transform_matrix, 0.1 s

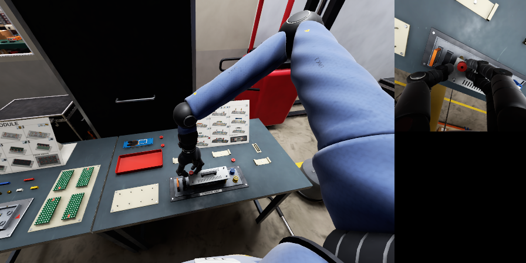R 541 -67 110, 1 0 -100, 38 -93 1, 26, tips 0 -25 176, 15 23 178, -15 24 178. Base. Head -12 43. Camera 139 -22 773, 71 -14 -68, -20 -98 0
matrix: 0.927 0.375 0.006 0.541 0.375 -0.927 -0.004 -0.067 0.004 0.006 -1.000 0.110; gripper: 0.026; thumb: 0.000 -0.025 0.176; index: 0.015 0.023 0.178; middle: -0.015 0.024 0.178
base: 0.000 0.000 0.000
head: -0.202 0.749

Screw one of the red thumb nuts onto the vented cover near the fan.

matrix: 0.679 0.734 0.005 0.540 0.735 -0.679 -0.005 -0.067 0.000 0.008 -1.000 0.106; gripper: 0.021; thumb: 0.000 -0.021 0.176; index: 0.015 0.020 0.178; middle: -0.015 0.020 0.178
head: -0.204 0.750
